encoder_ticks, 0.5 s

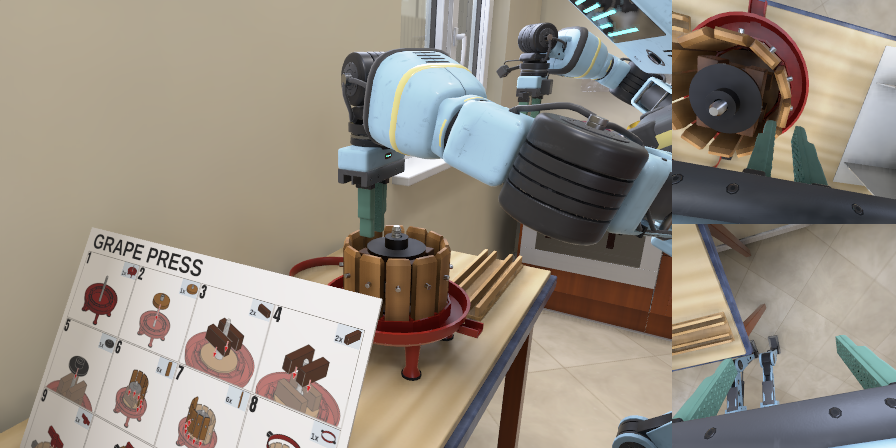R joints 152 55 -93 100 -67 109 -131, 466 -310 1114, 0 0 -100, 0 -100 0, 110. L joints 146 65 -99 94 102 -103 -150, 495 420 1039, 0 -1 -100, -1 100 -1, 19. Torso joints 368. Base. Camera 149 1008 1264, 55 -78 -31, -82 -57 -1
3773,2671,990,3186,1283,3289,554,110,3710,2792,920,3120,3212,871,345,19,368,0,0,2048

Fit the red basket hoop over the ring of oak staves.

3667,2668,1113,3184,1244,3339,573,110,3561,2789,1097,3118,3157,813,350,19,380,0,0,2048
